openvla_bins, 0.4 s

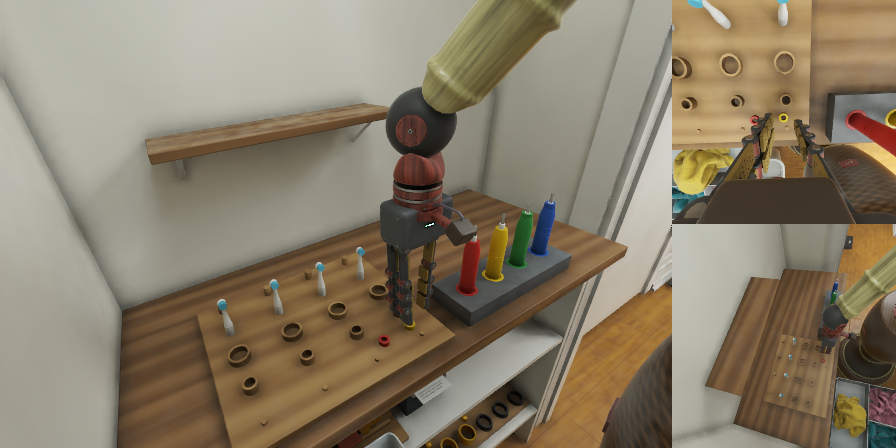R 122 124 519, 8 88 47, 87 -29 41, 33. Base. Camera 432, -7 -88 -47

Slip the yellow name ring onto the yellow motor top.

129 144 137 128 128 128 63 128 128 128
